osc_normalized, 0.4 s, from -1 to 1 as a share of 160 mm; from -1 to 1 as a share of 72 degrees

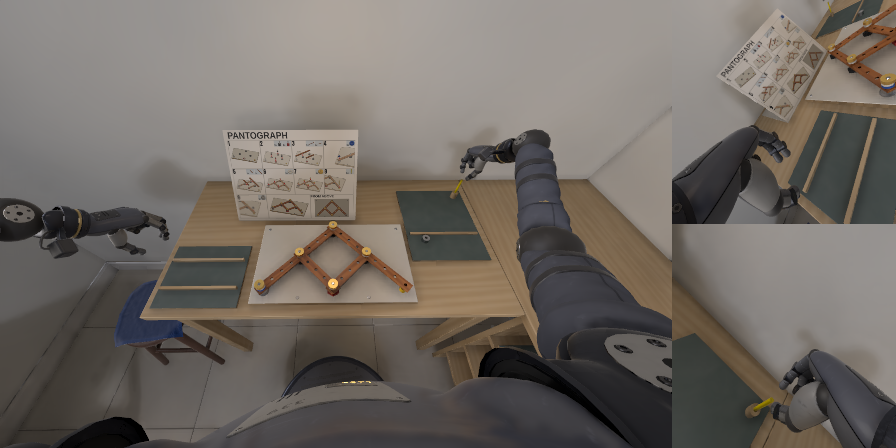R 666 -552 123, 7 0 -100, 100 6 7, 10, tips 15 29 124, 16 64 125, 6 43 74, -10 40 66, -22 39 60. L 502 413 151, 0 0 -100, -74 68 0, 41, tips 15 -19 124, 24 -75 125, 6 -75 125, -10 -40 65, -21 -39 59. Base. Head -9 53. Camera 124 -11 640, 60 -9 -80, -15 -99 0

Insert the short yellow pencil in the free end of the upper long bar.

[-0.005, 0.007, -0.126, 0.000, 0.000, 0.000, 0.79, 0.000, 0.000, 0.000, 0.000, 0.000, 0.000, 0.000, 0.000, 0.000, 0.000, 0.000, 0.000, 0.000, 0.000, 0.000, 0.000, 0.000, 0.000, 0.000, 0.000, 0.000, 0.14, 0.000, 0.000, 0.000, 0.000, 0.000, 0.000, 0.000, 0.000, 0.000, 0.000, 0.000, 0.000, 0.000, 0.000, 0.000, 0.000, 0.000, 0.000, 0.000, 0.000]
